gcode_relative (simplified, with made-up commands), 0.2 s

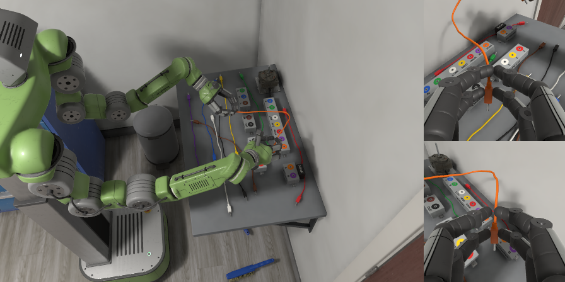R 749 -72 198, 66 57 -49, 73 -65 21, 2, tips 18 -10 145, 18 8 144, -18 12 146, -18 -13 146. L 634 132 158, 65 -52 -55, -70 -70 -15, 0, tips 18 5 146, 18 -8 146, -18 -21 147, -18 4 147. Base. Camera 497 -738 1246, 3 56 -82, 99 -14 -6

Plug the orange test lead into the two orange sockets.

T1 G91 G1 X31.0 Y-1.7 Z-5.3 A5.8 B-1.1 C-5.8 S0.0
T1 M100 (thumb) 0.0 9.0 -4.0
T1 M100 (index) 0.0 -12.0 -5.6
T1 M100 (middle) 0.0 -11.5 -5.8
T1 M100 (ring) 0.0 11.6 -6.0
T2 G91 G1 X19.4 Y-3.2 Z7.9 A-4.5 B-2.1 C3.5 S0.4
